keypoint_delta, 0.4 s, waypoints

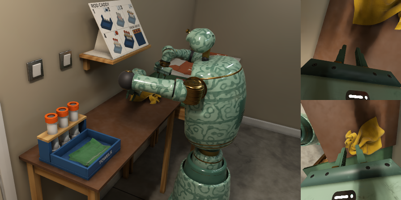R 101 662 1718, -22 97 -6, -89 -17 42, 29. L -79 740 1615, -23 89 38, 92 32 -21, 29. Base. Camera 805, 3 42 91, 100 -7 0

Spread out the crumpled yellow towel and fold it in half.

R541516606490498496491496496 L461492638577497478570533472 B500500500
